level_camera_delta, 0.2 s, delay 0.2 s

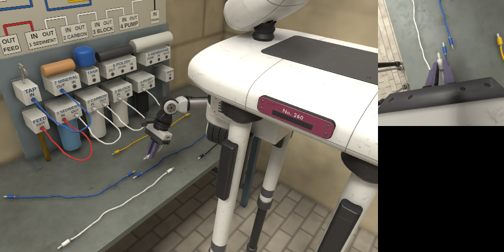R -137 750 917, -34 90 -28, -69 -3 73, 13. Base. Camera 855, 2 55 83, 100 -3 0

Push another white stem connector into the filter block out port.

R499451583498566499488
